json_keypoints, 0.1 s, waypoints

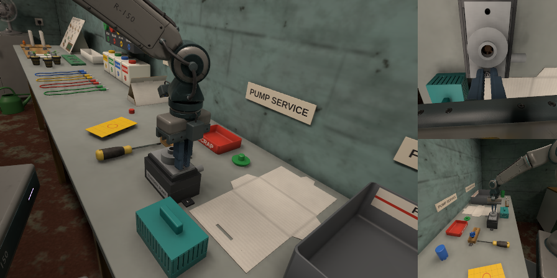R 533 -41 97, 0 0 -100, 92 39 0, 9. Base. Camera 403 -480 400, 35 82 -46, 93 -35 10
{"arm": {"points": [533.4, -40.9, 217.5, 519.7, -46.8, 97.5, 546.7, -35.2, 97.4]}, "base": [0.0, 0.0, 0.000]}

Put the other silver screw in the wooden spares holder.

{"arm": {"points": [533.5, -41.8, 223.6, 524.4, -46.9, 103.6, 542.3, -37.0, 103.6]}, "base": [0.9, 0.0, 0.000]}
